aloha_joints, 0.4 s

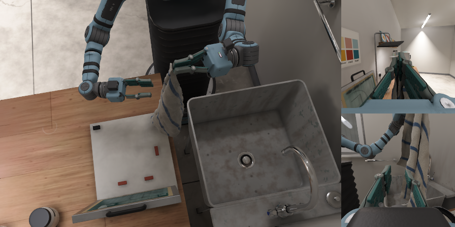R joints 17 36 71 134 -86 -89, 425 -223 269, 24 95 18, 97 -24 0, 35. L joints 59 -18 77 76 -68 134, 517 -125 555, 18 -95 27, -98 -18 1, 2. Torso joints 444. Camera 909 -213 1276, -35 5 -94, 18 98 -1
[1.023, -0.321, 1.338, 1.321, -1.179, 2.338, 0.01, 0.302, 0.622, 1.246, 2.335, -1.507, -1.545, 0.29, 0.444]

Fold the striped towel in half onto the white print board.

[1.035, -0.321, 1.336, 1.317, -1.177, 2.351, 0.00, 0.301, 0.632, 1.268, 2.340, -1.495, -1.528, 0.29, 0.439]
